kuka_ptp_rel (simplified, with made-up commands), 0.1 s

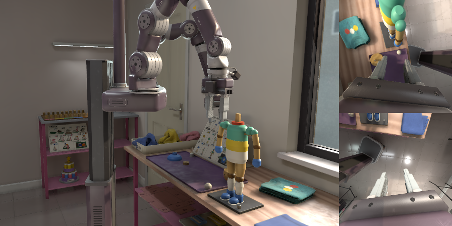R joints 40 14 16 119 1 31 96, 305 -394 447, 0 0 -100, 68 -73 0, 45. L joints -3 18 50 91 54 28 47, 406 86 342, 4 -38 -93, -100 -8 -1, 46. Torso joints 990. Base. Camera 92 -1397 606, 5 99 -15, 100 -5 1

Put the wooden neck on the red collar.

L: PTP_REL {A1 4.12, A2 0.48, A3 4.37, A4 -2.58, A5 3.80, A6 -0.56, A7 -5.19}
